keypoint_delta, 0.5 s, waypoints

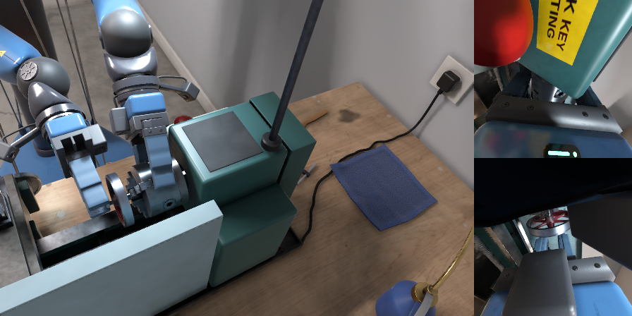R -128 484 285, 52 21 -83, 10 -98 -18, 22. L -51 482 329, 29 56 -77, 29 -82 -49, 81. Camera 682, 11 78 62, 99 -14 0

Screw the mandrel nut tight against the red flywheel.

R506465486489544525490591523 L500500500497509504504493496
